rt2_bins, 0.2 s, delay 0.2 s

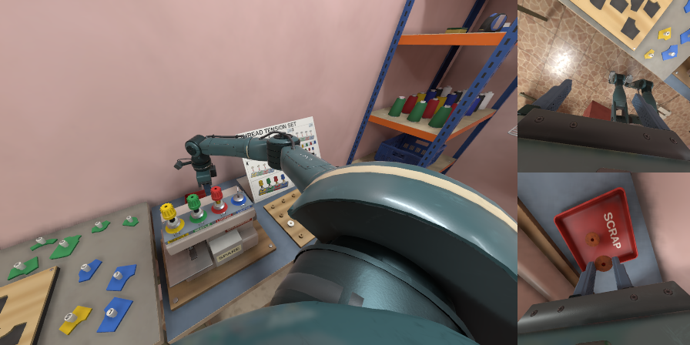R 571 -341 853, 0 0 -100, 82 -58 0, 31. L 323 329 1112, 0 0 -100, 0 -100 0, 110. Base. Head -51 37. Camera 84 -68 1340, 50 -62 -60, -78 -63 0

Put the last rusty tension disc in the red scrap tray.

0 128 128 111 128 128 128 197 128 128 128 128 128 128 0 128 128 128 128 128
